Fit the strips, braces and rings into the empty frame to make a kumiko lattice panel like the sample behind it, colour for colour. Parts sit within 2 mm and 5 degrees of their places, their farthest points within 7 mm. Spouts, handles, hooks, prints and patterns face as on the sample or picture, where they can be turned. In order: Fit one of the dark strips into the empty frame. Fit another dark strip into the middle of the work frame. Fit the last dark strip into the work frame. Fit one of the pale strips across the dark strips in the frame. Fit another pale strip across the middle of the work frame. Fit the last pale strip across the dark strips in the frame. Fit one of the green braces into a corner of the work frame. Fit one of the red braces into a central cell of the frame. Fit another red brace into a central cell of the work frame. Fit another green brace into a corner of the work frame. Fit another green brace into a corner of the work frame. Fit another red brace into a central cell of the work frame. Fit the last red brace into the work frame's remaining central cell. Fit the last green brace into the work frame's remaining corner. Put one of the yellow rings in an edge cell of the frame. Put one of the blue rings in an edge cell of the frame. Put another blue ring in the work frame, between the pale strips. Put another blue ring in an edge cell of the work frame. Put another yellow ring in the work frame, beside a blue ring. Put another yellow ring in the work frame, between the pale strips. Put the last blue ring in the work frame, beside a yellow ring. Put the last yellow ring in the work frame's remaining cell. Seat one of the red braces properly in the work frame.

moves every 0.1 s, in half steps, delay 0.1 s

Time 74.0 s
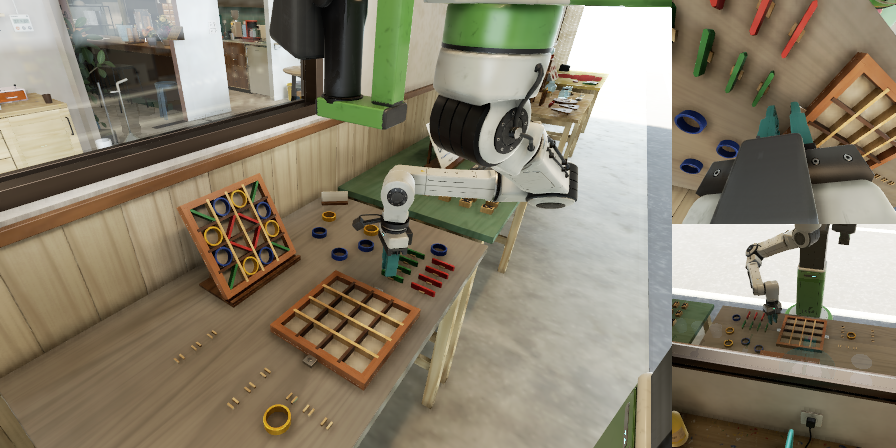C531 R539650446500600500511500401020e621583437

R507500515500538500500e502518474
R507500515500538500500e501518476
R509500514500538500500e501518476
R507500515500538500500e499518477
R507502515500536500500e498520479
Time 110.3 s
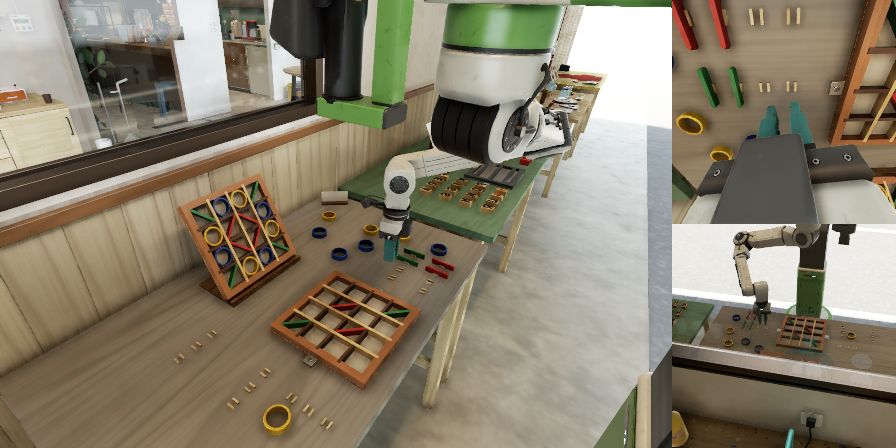C531 R546649463500600500452500412020e623558451

R556518551500520500500e525498471
R538520533500514500500
R519518515500508500500
R506514506
R500508500
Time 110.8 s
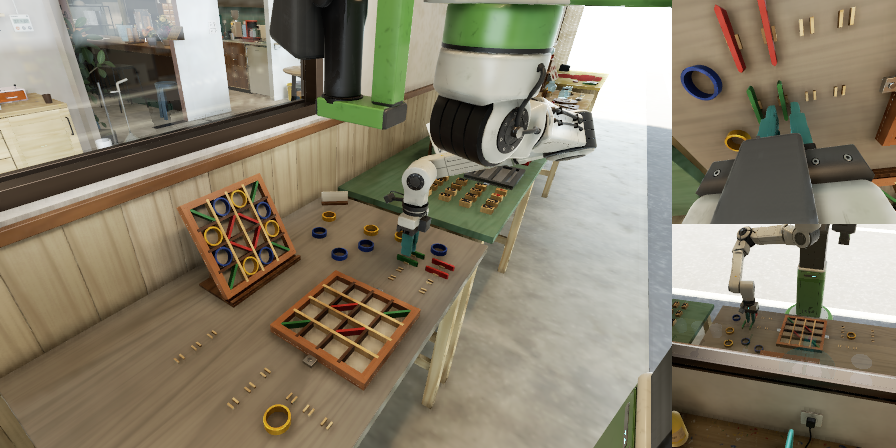C531 R557654472500600499441499419020e626558446

hold
hold
hold
R500508500
R500518500
R500520500
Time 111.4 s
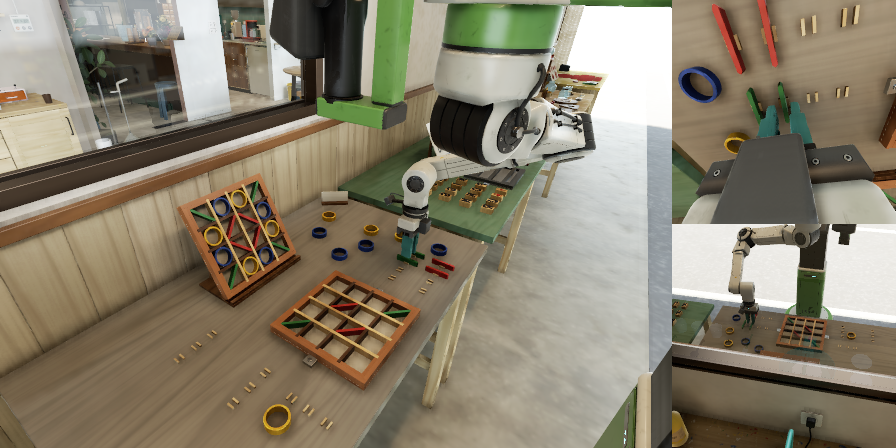C531 R557655472500600500441500419020e626559446

R500518500
R500518500
R500516500
R500510500
hold
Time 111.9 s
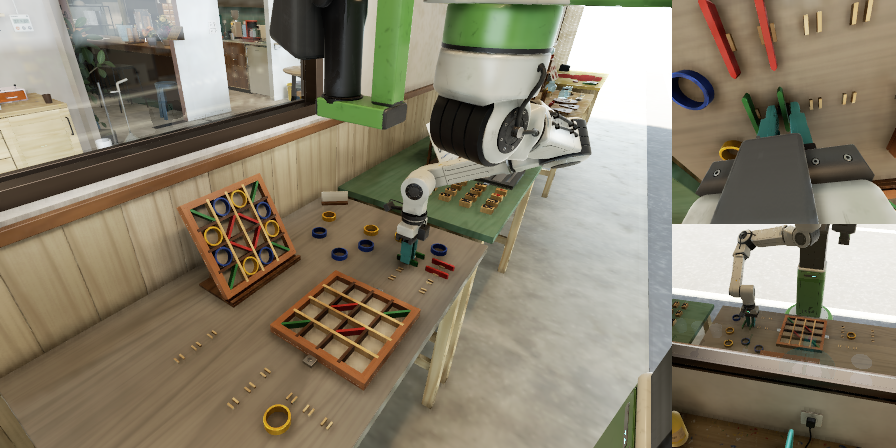C531 R557660472500600500441500419020e625562446

hold
R500498500500500500480
hold
R500500500
hold
hold
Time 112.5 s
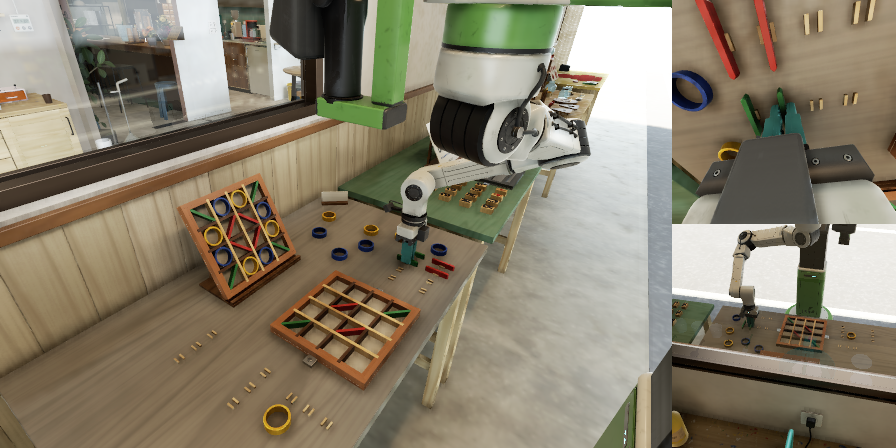C531 R557661472500600500441500419007e625562446

hold
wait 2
R500474500
R499448499500498500500
R494446494500488500500
R488462492503478500500
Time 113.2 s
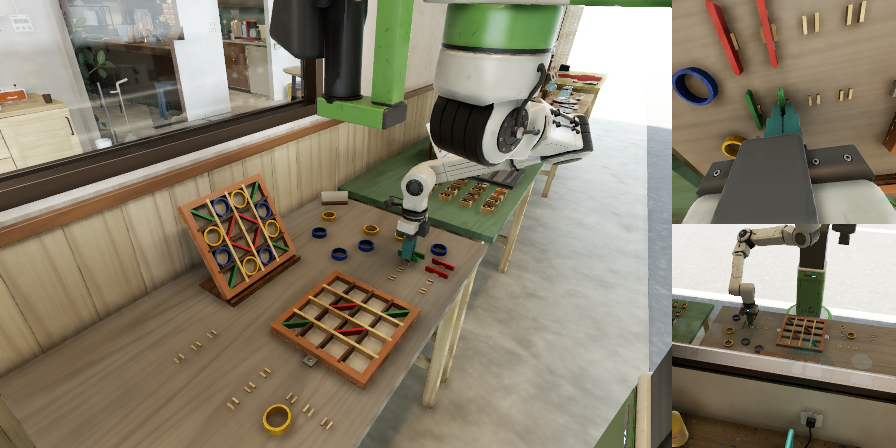C531 R557654472500600500442500418006e626557447

R478472488503468500500
R473476482500464500500e486484520
R468484481500462500500
R470492482500462500500
R471498481500460500500
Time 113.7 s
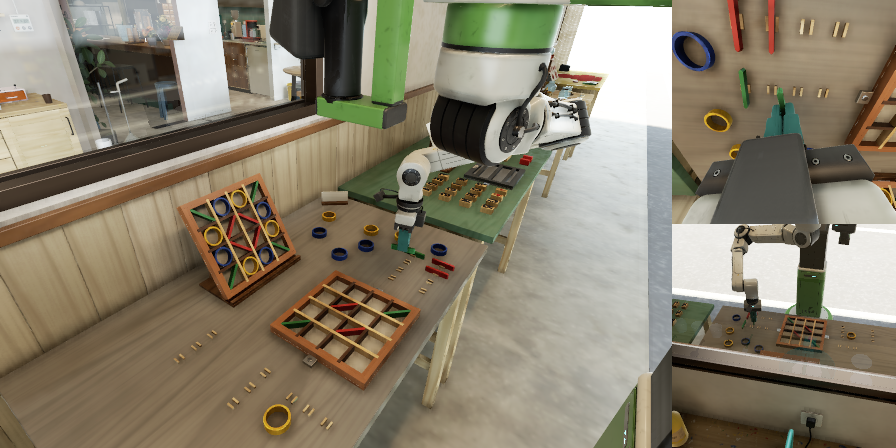C531 R551648469500600501466501406006e624553451

R471500481500460500500
R470500480503462500500
R470500480503462500500
R470500482501462499500
R470498482500462500500
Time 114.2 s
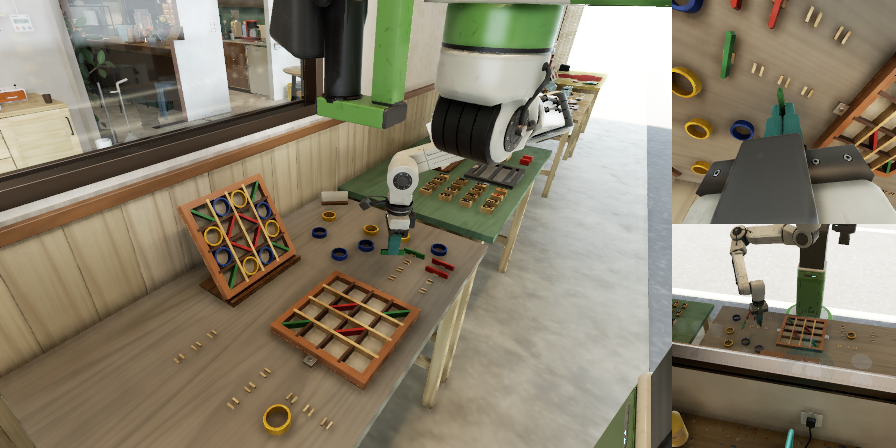C531 R542648463500600502506502400006e615551460

R470498482500460500500e472500523
R471500481501460499500
R471500481501462499500
R471498481501462499500
R471500481501462499500
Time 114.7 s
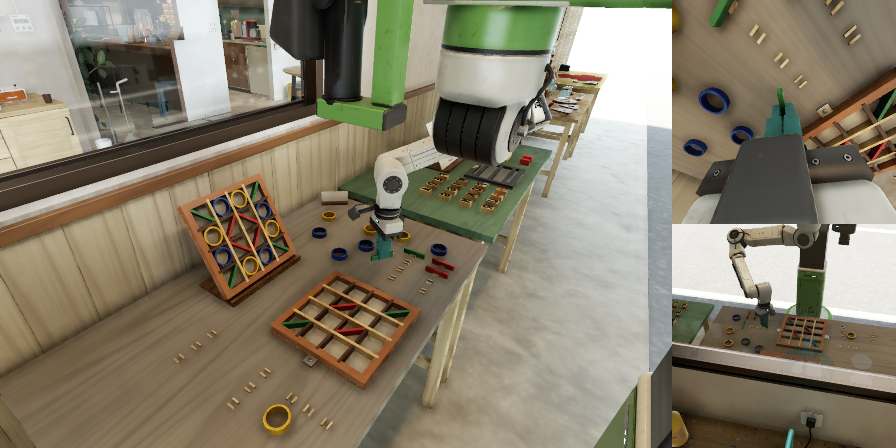C531 R534647458500600503541503409006e606550467

R468500481501462499500
R468500481500462500500
R471498481500460500500
R471498481501460499500
R470500482501462499500
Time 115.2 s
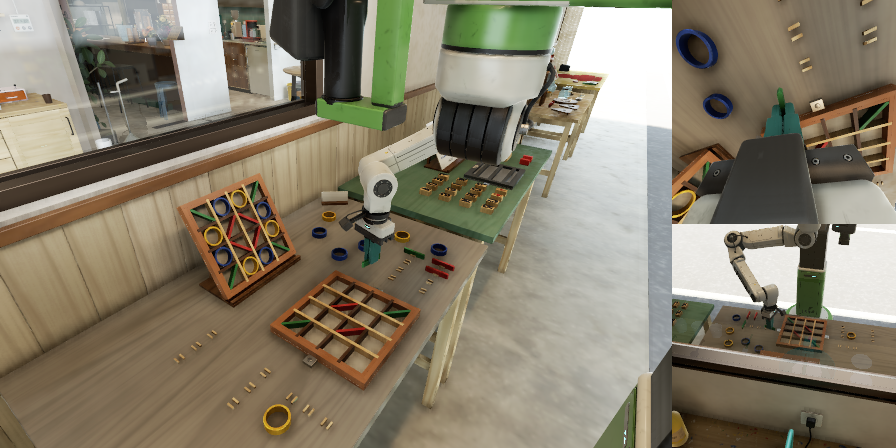C531 R527647453499600504571503429006e594548474

R470500482501462499500
R471500481501462499500
R470500480501462499500e454500517
R471500481501462499500e452498515
R471498481501462499500e448496514
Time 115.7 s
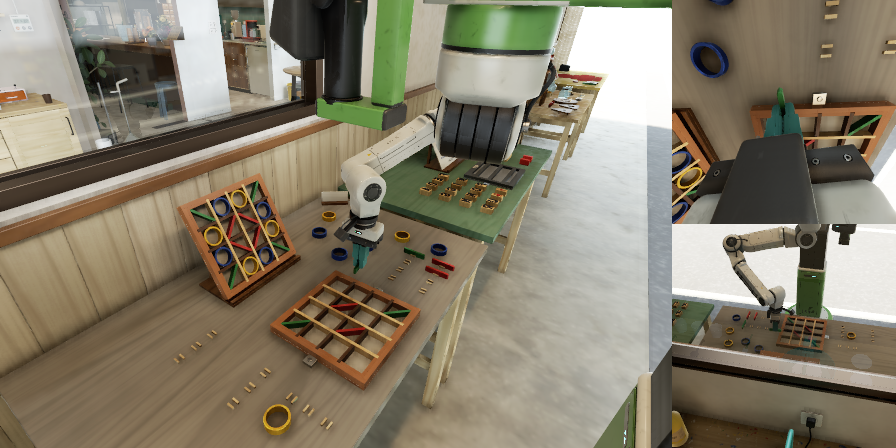C531 R518648448499600505591503459006e581547479

R470498482501462499500e447496513
R470500482501460499500e448496511
R470504482501460499500
R471510481501462499500
R473514482503464497500
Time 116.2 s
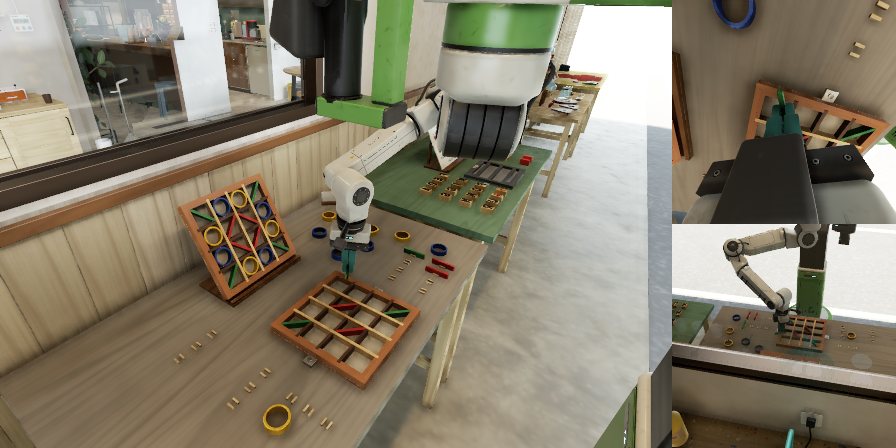C531 R510648443499600506600502494006e567547482

R480518486503468497500
R487520490501476499500
R493518496500486500500
R499514499
hold
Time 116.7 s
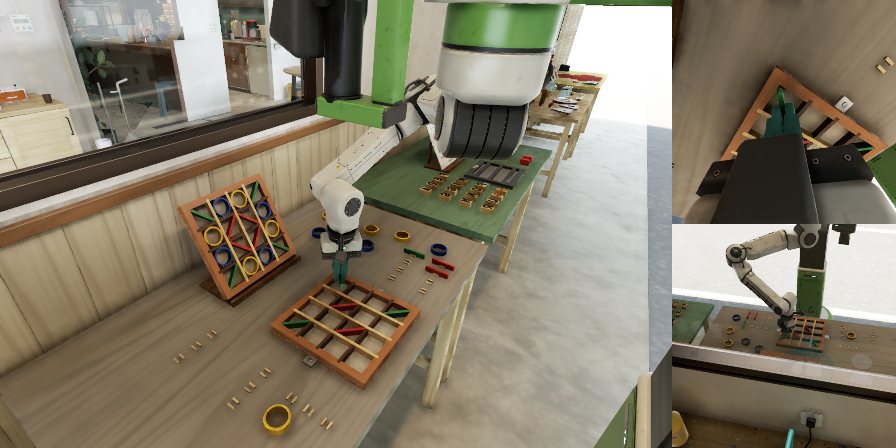C531 R506653441499600507599500516006e559549482

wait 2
R500500500
hold
R500504500
R500508500
R500510497
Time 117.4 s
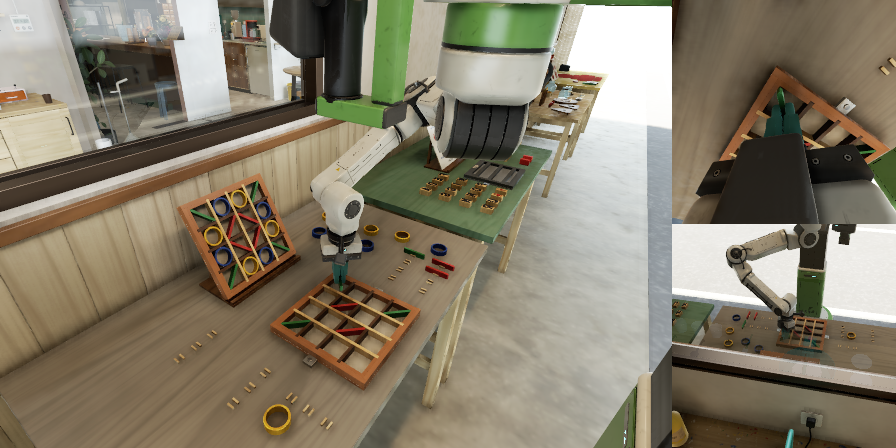C531 R506654441499600507599500516006e559549482

R501510496
R500508497496500499500
R500508500493500499500
R499510501490500499500
R500512503492500500500
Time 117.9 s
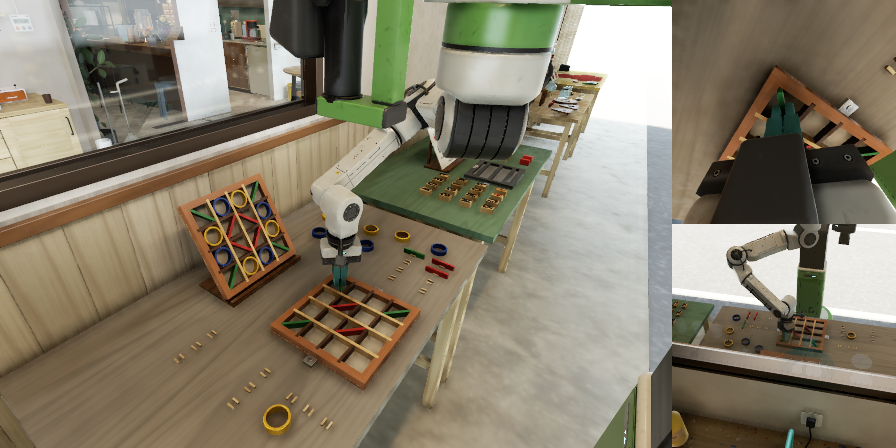C531 R507656440499600504599500516006e559550482

R500512503494500500500
R500512500
R500512500
R500512500
hold
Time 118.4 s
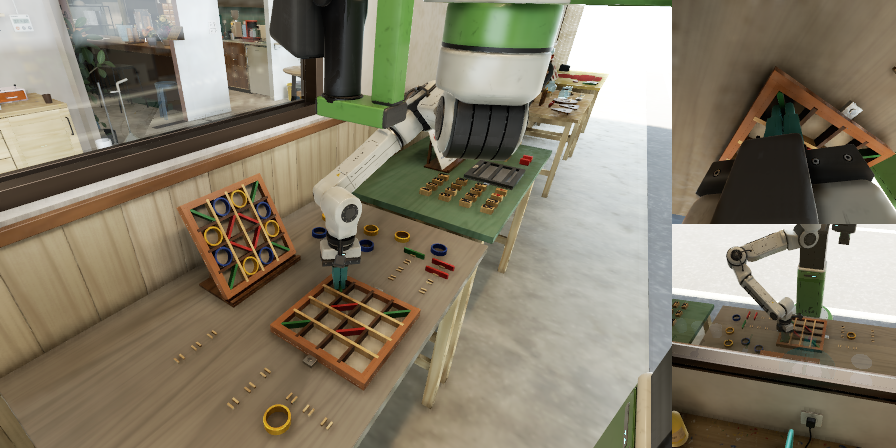C531 R506659441500600500599500516006e559552482

hold
R501504501500500500510
R501500501
hold
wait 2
R500496500
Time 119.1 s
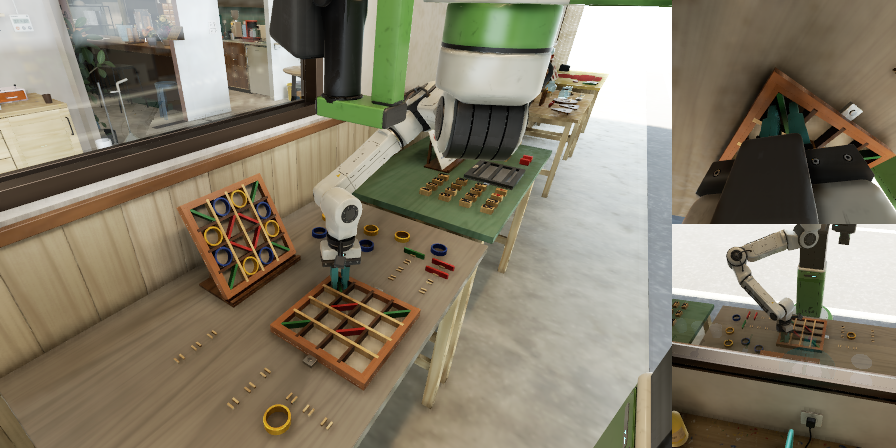C531 R507659441500600500599500516016e559552482

R500480500
R501462499500502500504e509478503
R510460501500512500500e526478502
R517466505500522500500
R528474508500530500500
